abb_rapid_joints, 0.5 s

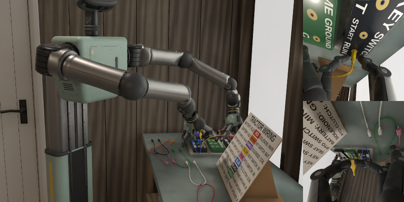R joints 78 -5 -100 82 -39 -6 -34, 443 302 149, 1 64 -77, -91 -32 -27, 5, tips 0 -14 129, 23 86 141, 0 9 131, -23 86 141. L joints 83 73 -114 64 -48 29 -40, 505 592 68, 22 -29 -93, 64 77 -9, 18, tips 0 19 145, 23 -100 131, 0 -17 146, -23 -96 135. Torso joints 854. Base. Camera 1090 -1051 606, -55 81 -19, 82 57 1
T_ROB_R: MoveAbsJ [78.4,-4.8,-100.1,81.5,-39.0,-6.0,-34.1], vmax, fine, tool0;
T_ROB_R: g_MoveTo 5.3;
T_ROB_R: Set_thumb [0.0,-13.8,128.7];
T_ROB_R: Set_index [23.0,86.4,140.8];
T_ROB_R: Set_middle [0.0,9.2,131.1];
T_ROB_R: Set_ring [-23.0,85.9,140.7];
T_ROB_L: MoveAbsJ [82.5,73.1,-113.7,63.9,-47.9,29.1,-40.3], vmax, fine, tool0;
T_ROB_L: g_MoveTo 18.2;
T_ROB_L: Set_thumb [0.0,18.8,144.7];
T_ROB_L: Set_index [23.0,-100.0,131.3];
T_ROB_L: Set_middle [0.0,-17.1,146.1];
T_ROB_L: Set_ring [-23.0,-95.9,135.0];
Set_torso [854.3];
Set_base [0.0,0.0,0.0];

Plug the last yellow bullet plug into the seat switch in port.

T_ROB_R: MoveAbsJ [78.4,-4.7,-100.1,81.7,-39.0,-6.2,-34.1], vmax, fine, tool0;
T_ROB_R: g_MoveTo 0.0;
T_ROB_R: Set_thumb [0.0,-10.8,126.7];
T_ROB_R: Set_middle [0.0,4.7,128.6];
T_ROB_R: Set_ring [-23.0,86.1,141.5];
T_ROB_L: MoveAbsJ [87.1,76.4,-113.0,66.9,-53.4,27.6,-42.2], vmax, fine, tool0;
T_ROB_L: g_MoveTo 21.4;
T_ROB_L: Set_thumb [0.0,20.8,144.7];
T_ROB_L: Set_index [23.0,-102.9,128.8];
T_ROB_L: Set_middle [0.0,-19.1,146.1];
T_ROB_L: Set_ring [-23.0,-100.9,131.2];
Set_base [0.0,-0.1,0.0];
